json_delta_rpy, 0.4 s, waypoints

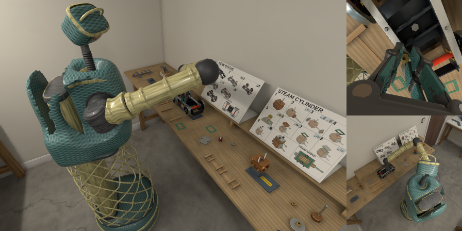R 604 177 124, 1 -1 -100, 79 -61 1, 16. Base. Camera 226 -985 883, 19 78 -60, 96 -26 -4

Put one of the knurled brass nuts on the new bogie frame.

{"arm": {"position": {"x": 0.8, "y": -1.2, "z": -0.7}, "grip": 0.00}}
